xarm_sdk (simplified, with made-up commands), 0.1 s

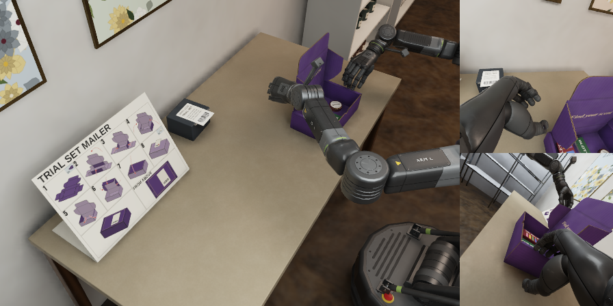R 526 -184 72, 6 44 -90, 10 89 45, 60, tips 15 9 124, 21 84 126, 4 84 125, -13 84 122, -27 87 110. L 638 153 214, 14 -70 -70, -99 -13 -7, 38, tips 15 -20 125, 21 -73 126, 4 -72 126, -13 -73 122, -27 -75 109. Base. Camera 124 1159 1089, 41 -55 -73, -80 -60 0
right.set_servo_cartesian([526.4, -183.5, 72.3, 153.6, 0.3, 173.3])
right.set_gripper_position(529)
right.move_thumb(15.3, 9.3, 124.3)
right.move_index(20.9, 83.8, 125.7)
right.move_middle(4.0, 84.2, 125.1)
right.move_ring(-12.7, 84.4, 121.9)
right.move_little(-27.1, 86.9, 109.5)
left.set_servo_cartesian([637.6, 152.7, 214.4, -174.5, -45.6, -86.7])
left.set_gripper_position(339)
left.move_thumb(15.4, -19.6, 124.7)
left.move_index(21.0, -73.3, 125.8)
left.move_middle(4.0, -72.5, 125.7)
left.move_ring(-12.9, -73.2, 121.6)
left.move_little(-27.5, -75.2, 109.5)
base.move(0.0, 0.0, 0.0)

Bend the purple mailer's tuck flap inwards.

right.set_servo_cartesian([525.3, -184.2, 62.9, 155.0, -0.2, 173.4])
right.set_gripper_position(396)
right.move_thumb(15.2, 8.6, 124.0)
right.move_index(20.9, 84.1, 126.0)
right.move_middle(4.0, 76.2, 125.1)
right.move_ring(-12.7, 84.6, 121.9)
left.set_servo_cartesian([632.4, 147.7, 266.0, -171.8, -32.0, -88.9])
left.set_gripper_position(272)
left.move_thumb(15.4, -22.6, 124.7)
left.move_index(21.0, -68.3, 125.8)
left.move_middle(4.0, -68.5, 125.7)
left.move_ring(-12.9, -69.2, 121.6)
left.move_little(-27.5, -71.2, 109.5)
